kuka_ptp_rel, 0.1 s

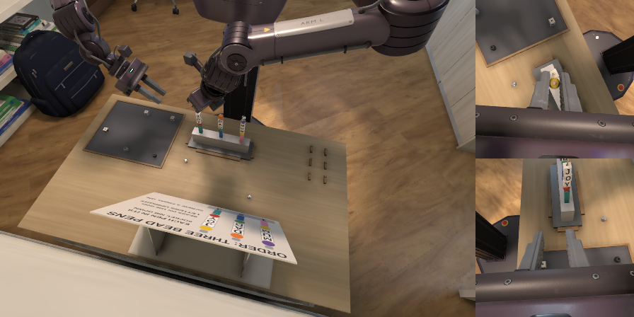R joints 91 92 -126 123 -37 27 -152, 305 -205 229, 0 77 -64, 100 0 0, 28. L joints 93 26 -108 112 -49 14 -123, 340 -52 263, -25 -43 -87, -87 49 1, 13. Torso joints 737. Base. Camera 799 142 786, -50 -7 -86, -22 97 5

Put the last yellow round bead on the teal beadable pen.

L: PTP_REL {A1 -0.09, A2 -0.31, A3 0.08, A4 -0.07, A5 0.02, A6 -0.15, A7 0.22}
L: GRIP(0.0)
